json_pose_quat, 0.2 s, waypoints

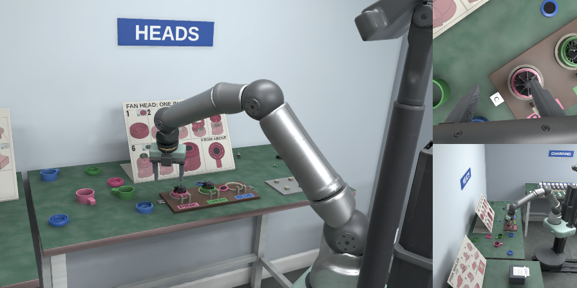R 651 -16 84, 17 -25 -95, -81 -58 1, 71. Base. Camera -229 933 644, 56 -76 -32, -79 -61 6
{"arm": {"position": [0.651, -0.016, 0.084], "rotation": [0.074, 0.880, -0.450, 0.132], "gripper": 0.071}, "base": [0.000, 0.000, 0.000]}

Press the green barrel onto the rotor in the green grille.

{"arm": {"position": [0.678, 0.006, 0.081], "rotation": [0.050, 0.912, -0.393, 0.106]}}
